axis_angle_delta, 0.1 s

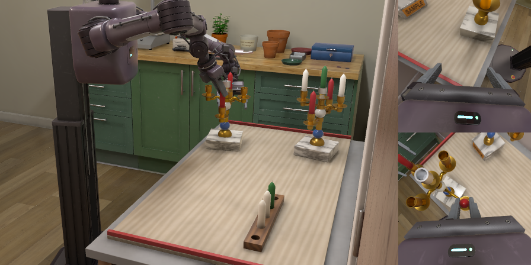R 469 25 269, 42 27 -87, 55 -83 0, 20. L 503 381 107, 10 -68 -72, -99 -14 0, 110. Base. Camera 536 -1679 729, -8 94 -34, 100 9 1

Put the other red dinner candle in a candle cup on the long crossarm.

right position: 0.0 0.0 -0.1; rotation: -0.71 0.70 0.02 0.1; gripper: 3.3
left position: 0.0 0.0 0.0
base: 0.0 0.0 0.0
